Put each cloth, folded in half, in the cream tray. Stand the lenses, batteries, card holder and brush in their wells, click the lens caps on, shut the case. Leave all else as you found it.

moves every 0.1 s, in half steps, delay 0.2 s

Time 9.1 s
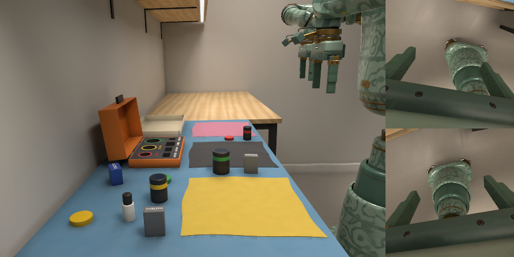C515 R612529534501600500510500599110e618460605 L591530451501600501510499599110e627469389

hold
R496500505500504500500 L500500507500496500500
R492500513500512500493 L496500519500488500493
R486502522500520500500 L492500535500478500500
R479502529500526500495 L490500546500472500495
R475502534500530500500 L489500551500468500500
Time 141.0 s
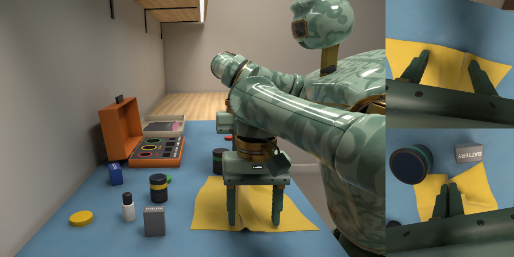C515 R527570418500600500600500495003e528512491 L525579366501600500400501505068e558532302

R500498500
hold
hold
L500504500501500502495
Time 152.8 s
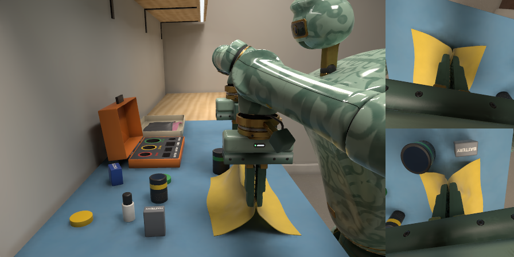C515 R527561418500600498600500496003e530508491 L525567364500600503400500504003e559529302

R497452499497500499500 L497446499503500501500
R494450499498500501500 L494446499
R493450500499500503500 L490446500501500502500
R482450503499500506500 L480446502501500504500
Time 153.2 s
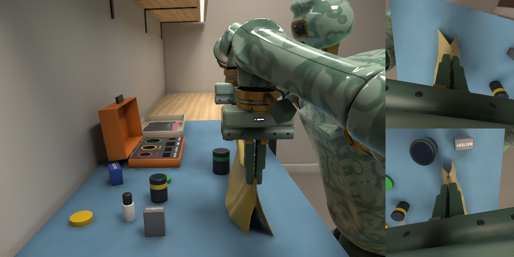C515 R526552417500600495600500496003e532504492 L524556364500600505400499504003e559526303

R471448503500500507500 L469446504500500507500
R459444504501500509500 L460446506500500510500
R453444506501500509500 L453446506500500510500
R459454504500500507500 L459456504
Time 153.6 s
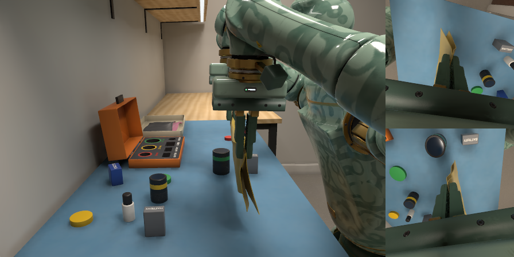C515 R521541418496600495600504496003e535498491 L519544364496600506400496504003e556521305

R471468503499500506500 L471470503501500504500
R484484501 L484484501
L496494501499498503500
hold
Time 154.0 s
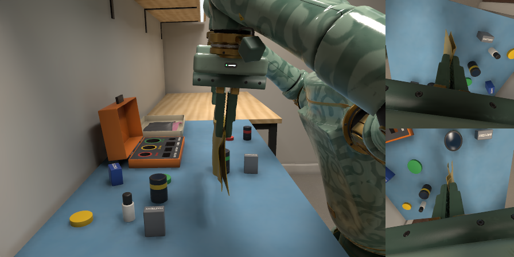C515 R513532418492600495600508496003e539493489 L511536365492600506400492504003e552515309

hold
hold
hold
hold
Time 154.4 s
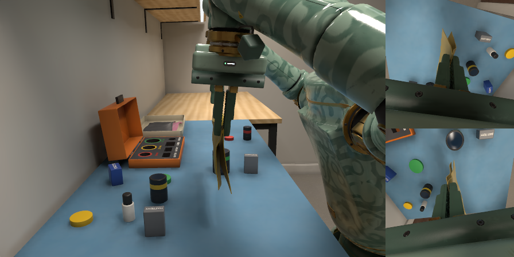C515 R513532419491599495600508496003e539492489 L511536365492599506400491504003e551514310

hold
hold
hold
hold
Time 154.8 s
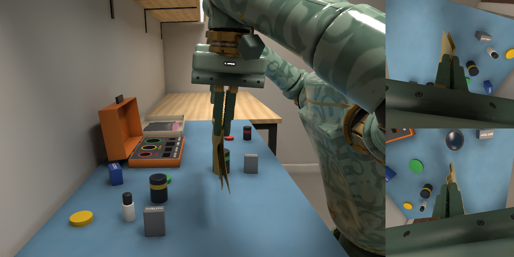C515 R513532419491600495600508496003e539493489 L511536365492599506400491504003e551514310

hold
hold
hold
hold
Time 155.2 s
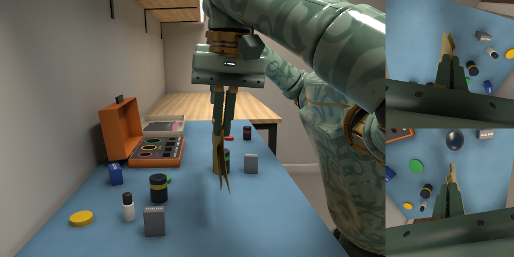C515 R513532419491600495600508496003e539493489 L511536365492599506400491504003e551514310

hold
hold
hold
hold
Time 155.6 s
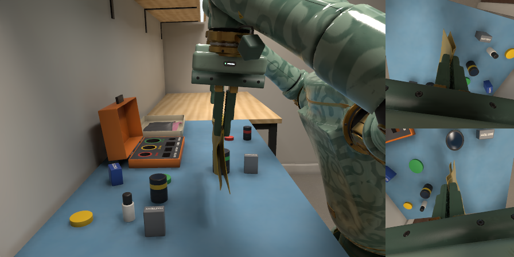C515 R513532419491600495600508496003e539493489 L511536365492599506400491504003e551514310

hold
hold
hold
hold
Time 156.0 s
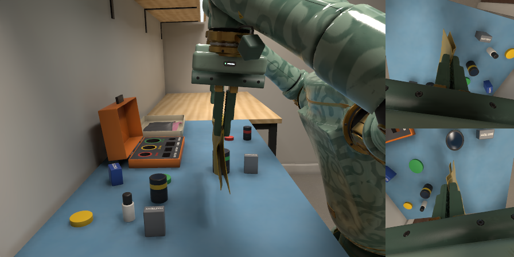C515 R513532419491600495600508496003e539493489 L511536365492599506400491504003e551514310

hold
hold
hold
hold
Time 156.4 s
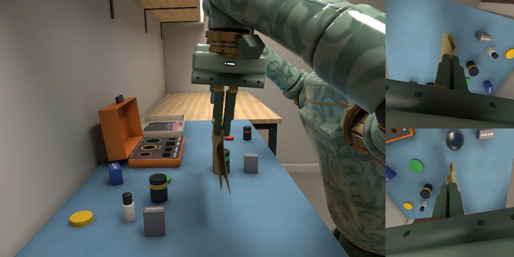C515 R513532419491600495600508496003e539493489 L511536365492599506400491504003e551514310

hold
hold
hold
hold
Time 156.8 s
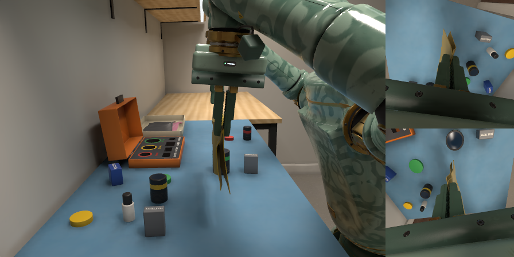C515 R513532419491600495600508496003e539493489 L511536365492599506400491504003e551514310

hold
hold
hold
hold
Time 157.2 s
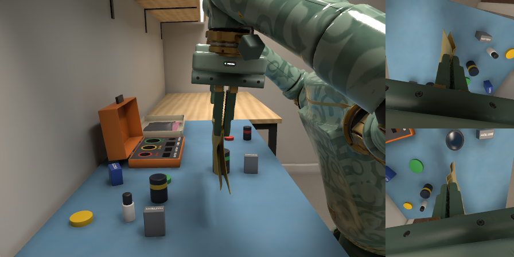C515 R513532419491600495600508496003e539493489 L511536365492599506400491504003e551514310

B500499500
B501492500
B502481500
R502498506 B502469500
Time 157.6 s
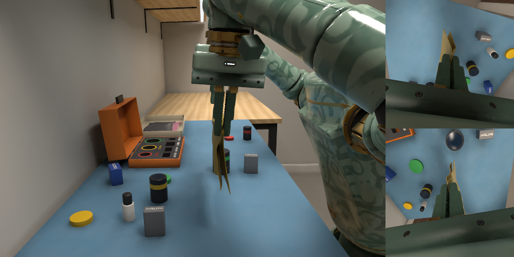C515 R513532419491600495600508496003e539493489 L511536365492599506400491504003e551514310

B503459500
B504451500
L501498502 B504444501
B505438501
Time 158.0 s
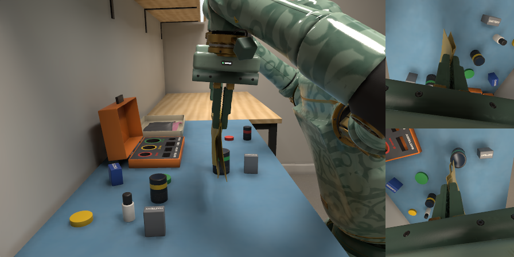C515 R513532433491600495600508496003e540492501 L511536380492599506400491504003e552514322

B505434500
B505433500
B505434500
B505437500
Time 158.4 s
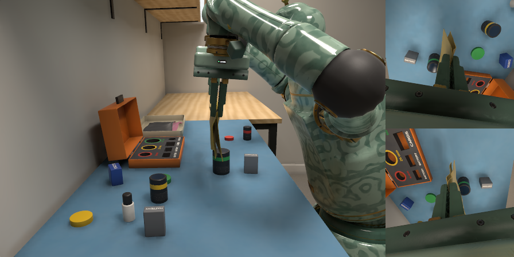C515 R514532461491600495600508496003e540492527 L512536407492599506400491504003e553514348

B505442500
B504449500
B503458500
B503468500
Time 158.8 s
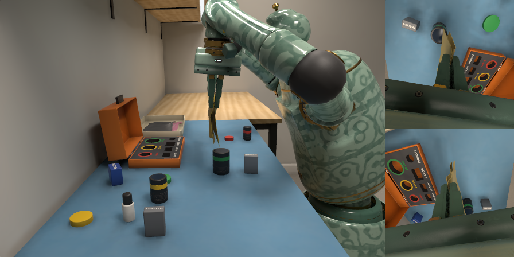C515 R515532487491599495600508496003e541492554 L513536433492600505400491503003e553514375

B502479500
hold
hold
hold
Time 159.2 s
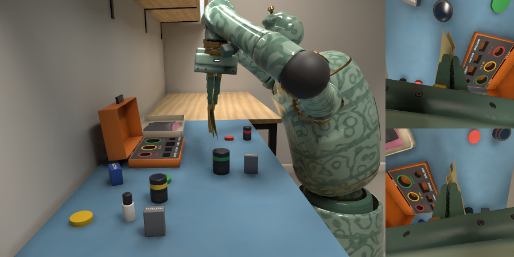C515 R515532499491599495600508496003e541492568 L513536446492600505400492503003e554514389

hold
hold
hold
hold
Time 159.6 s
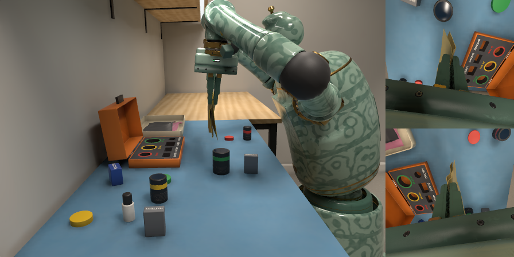C515 R515532499491600495600508496003e541492569 L513536445492599506400491503003e554514390

hold
hold
hold
hold
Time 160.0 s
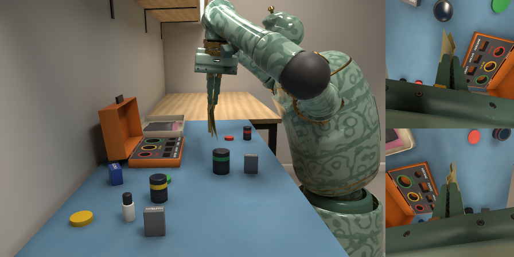C515 R515532499491600495600508496003e541492569 L513536445492599506400491503003e554514390

hold
R500498517 L500498517
R497498538499500503500 L499500537499500503500
R495500559 L495500559
R495500569499500503500 L493498571501500504500
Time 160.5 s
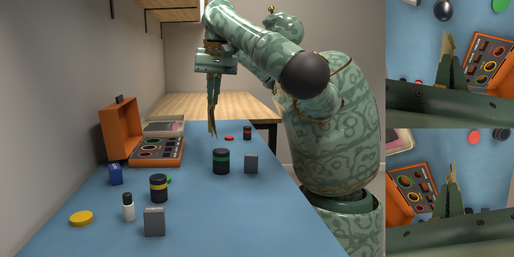C515 R515532499491600495600509496003e541492570 L513536446492599506400491503003e553514390

R491500575502500503500 L492500576
R491498575502500503500 L492500576502502503500
R489498576 L491500575502502503500
R489500576501500504500 L491500575502500506500
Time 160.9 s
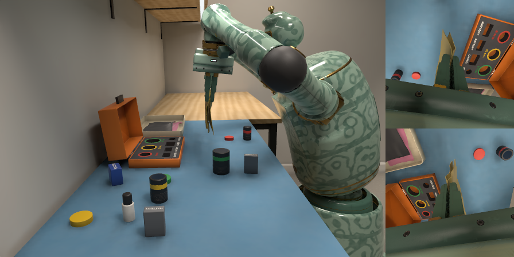C515 R513532514489599495599511496003e542493584 L511536460490599505401489503003e544511398

R489500576 L488502574
R488500574501500504500 L488502574501500504500
R486500578502502506500 L487502580502502506500
R488500584503502508500 L488500584501500509500
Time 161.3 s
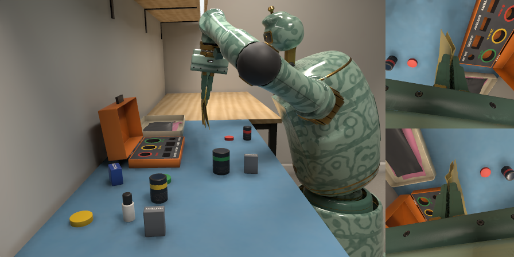C515 R511532530486599495599514496003e545494598 L509537476487599505401487504003e534508410

R487500590501500509500 L487500590502500510500
R486502592500500507500 L487502594502500510500
R484502593500500507500 L484502593501500509500
R483502592501500509500 L483502592501500509500
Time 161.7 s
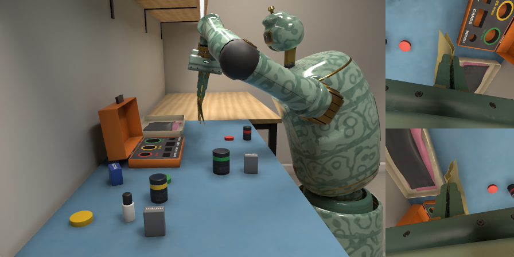C515 R508533548481598495598519496003e551496612 L506537494482598506402482504003e527506425

R482502586501500509500 L482502586502502510500
R480502577503500508500 L480504577502502510500
R477502565503500508500 L476504563502500510500
R472504551501502509500 L471502549501500512500
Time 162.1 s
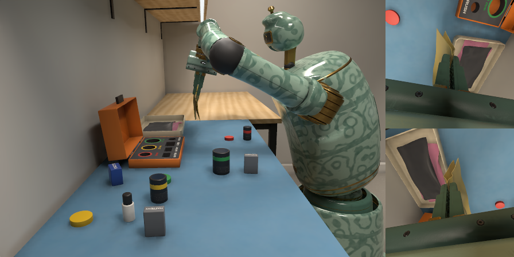C515 R504534567476597495597524496003e559501626 L502538514477597506403476504003e522504442

R467504533500502510500 L467502533501500512500
R461502517501500512500 L461502517501500512500
R453504506502500513500 L451504507501500512500
R445504502502500513500 L443504503500500514500
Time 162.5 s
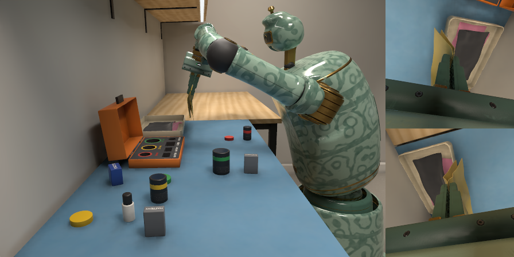C515 R498535579470595496595530496003e562504630 L496539525470595506405470504003e521504453

R436504503500500514500 L436504503501500516500
R432506503501500516500e485510493 L429504503501500516500e491520508
R426506502501500516500e471514483 L426506502500502514500
R423506502500500514500e470516482 L423506502500502514500
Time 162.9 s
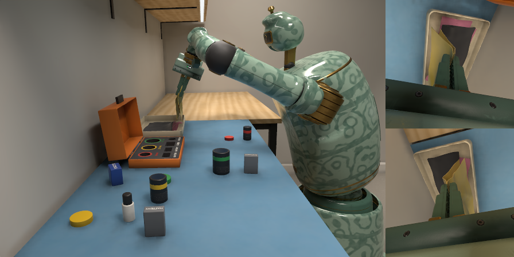C515 R486536580461592496592538496003e558506629 L484540527461592506408461503003e521505455

R425508501499500516500 L423506502501500516500
R427506500500500517500 L428504501501500516500
R432506501501500516500 L433506502501500516500
R440508501500500514500 L441508502501500516500
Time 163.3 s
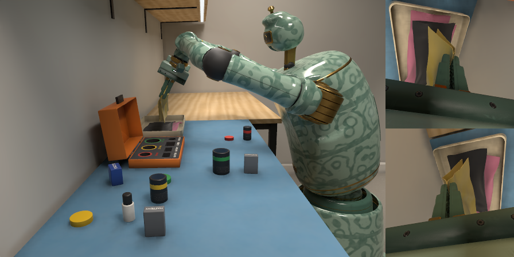C515 R469538581452588497588548497003e552508624 L467542527452588507412452503003e519510458

R450510501500500514500 L450508501500500514500
R458510500500500514500 L460510501501502512500
R466512500500500510500 L467512501501502509500
R470514499500500507500 L471514501501500509500
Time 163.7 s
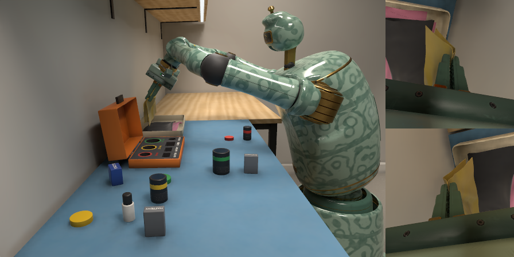C515 R456540581444583497583556497003e547512620 L454545528444582507418443503003e518514461

R473516499500500507500 L474516501
R477518502 L477518502500500507500
R481520501499500506500 L481520501
R483520500500500507500 L486520500501500504500
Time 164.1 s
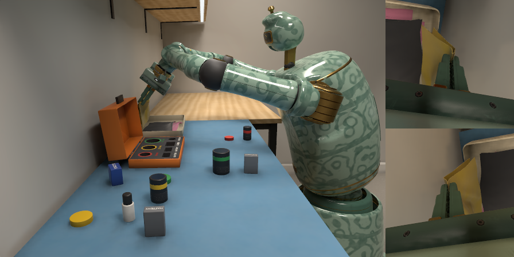C515 R449544581439579497579561497003e544515619 L447548528439579508421439503003e516517463

R488516501 L490516500501500504500
R494510499 L494510499501500504500
L500504500
hold
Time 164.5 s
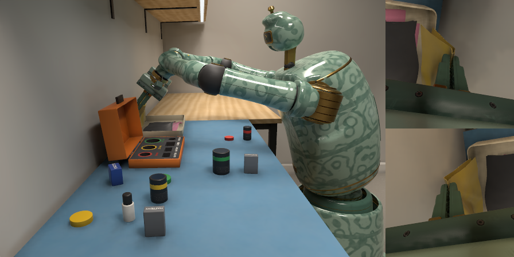C515 R445549581436577497577564497003e542519618 L443553528437577508423436503003e516521463

R503498501
hold
hold
hold
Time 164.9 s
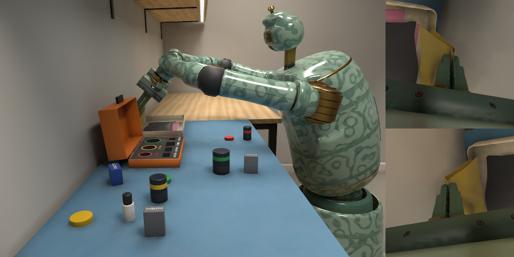C515 R445549581436577497577564497003e542519618 L443554528436576508424436503003e515521463

hold
R503496501
hold
hold
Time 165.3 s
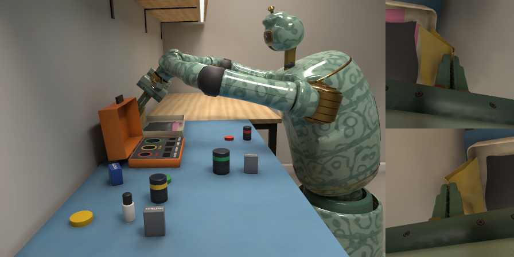C515 R445549581436577497577564497003e542519618 L443554528436576508423436503003e515521463

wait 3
R500506500 L500504500
R503514501 L500512500
R507516500 L506514501
R513512501 L514510500
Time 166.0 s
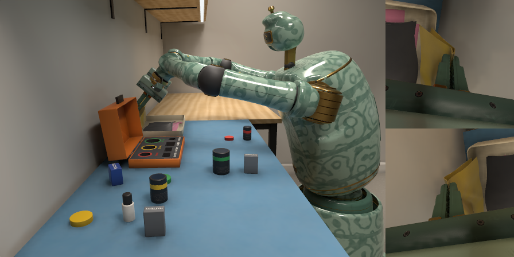C515 R445550582436577497577564497003e542519618 L443554528436576508423436503003e515521463

R523508498 L525504497
R533506499 L532504497
R535504498 L533504499
R533508499 L530506498501500497500
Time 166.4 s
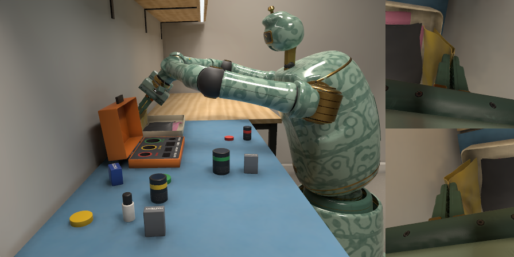C515 R447553582436577497577564497003e544521621 L445557528436576508424435503003e515522461

R530512498 L528510498
R529516499501500497500 L523514498501500497500
R527518501499500496500 L522514497
R526518499499500496500 L523516498499500496500
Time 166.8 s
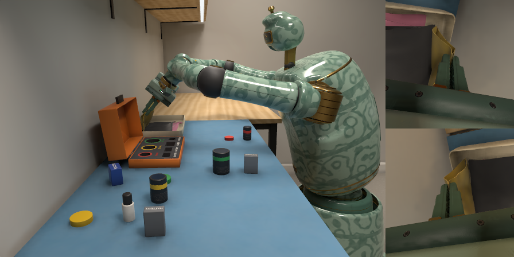C515 R454555581436577497577564497003e547521626 L452558528437577508423436503003e515522458

R526518499 L522516500
R525518497501500497500 L522516500
R525518497501500497500 L520514498501500497500
R526520499501500497500 L522514497499500496500e497512495
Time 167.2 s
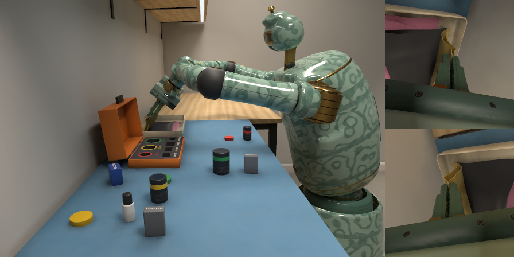C515 R460559581438578497578562497003e550522628 L456562528438578508422438503003e515523456

R524520500499500496500 L522516500
R523520498 L520516501499500498500
R523520498 L520516498501500497500
R526520499501500497500 L520516498501500497500
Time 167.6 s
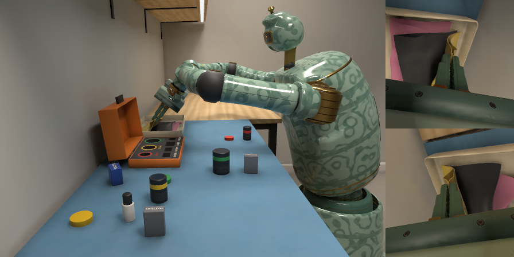C515 R465564581440580497580560497003e552524631 L461566527440580508420440503003e514525454

R523520498 L520516498499500496500
R523520498501500497500 L519514499
R526518499501500497500 L522514500
R526516499 L520514498
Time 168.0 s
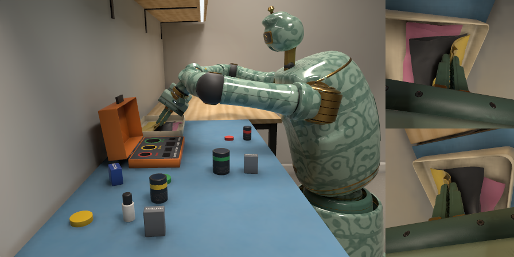C515 R470568581441581497581559497003e554526633 L465569527442581508419442503003e514526453

R520512498499500498500 L518510497501500497500
R514508500 L512504499
R509502499 L507500500500500500500
hold
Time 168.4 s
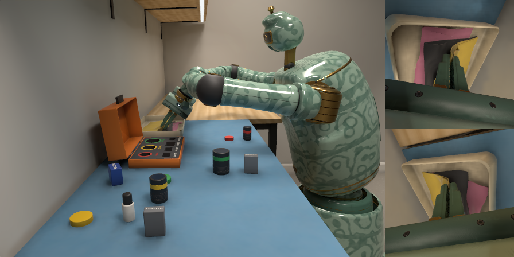C515 R475572580442582497582558497003e556527635 L469572527443582508418443503003e514527452

hold
R500498500
hold
hold
hold
